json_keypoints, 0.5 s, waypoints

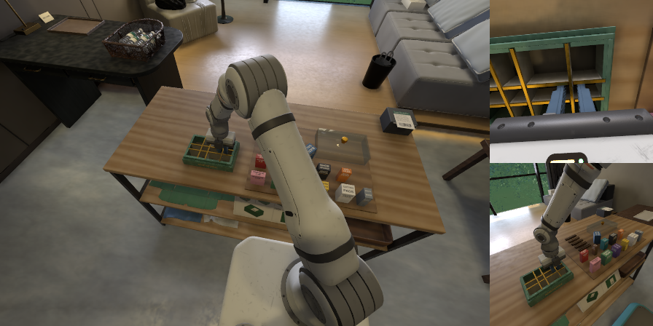R 532 365 41, -1 0 -100, -1 -100 0, 17. Base. Camera -5 164 770, 56 11 -82, 19 -98 0
{"arm": {"points": [533.0, 364.6, 161.2, 532.6, 383.5, 41.2, 532.2, 346.2, 41.1]}, "base": [0.0, 0.0, 0.000]}

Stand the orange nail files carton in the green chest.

{"arm": {"points": [533.0, 364.1, 201.0, 532.5, 383.6, 81.0, 532.0, 345.2, 80.9]}, "base": [-0.1, 0.0, 0.000]}
